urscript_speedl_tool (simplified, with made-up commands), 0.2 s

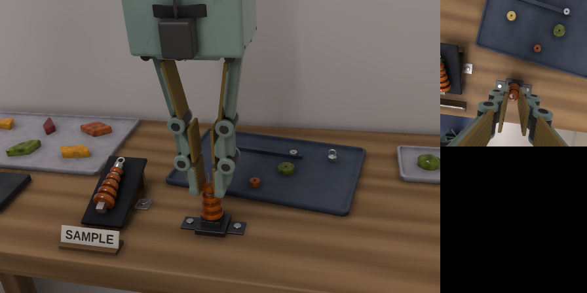R -37 324 492, 0 100 0, 97 0 -24, 18. Camera 1256, -4 50 86, 100 7 0

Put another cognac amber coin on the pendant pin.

speedl(in_tool([0.000, -0.001, 0.012, 0.00, 0.00, 0.00]), a=5)
rq_move(234)
